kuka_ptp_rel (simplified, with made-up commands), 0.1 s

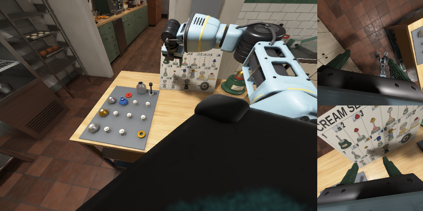R joints 130 61 -112 85 -110 87 88, 562 -533 1073, 21 -46 -86, -90 -43 1, 72. L joints 139 63 -101 92 104 -104 30, 473 411 1160, 0 0 -100, 0 -100 0, 110. Torso joints 464. Base. Head -40 48. Camera 138 -50 1380, 51 -43 -74, -64 -77 0

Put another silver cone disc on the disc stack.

R: PTP_REL {A1 -0.44, A2 -0.52, A3 0.07, A4 0.49, A5 -0.28, A6 -0.50, A7 0.27}
L: PTP_REL {A1 -0.07, A2 -0.04, A3 -0.03, A4 -0.19, A5 -0.03, A6 0.04, A7 -0.15}
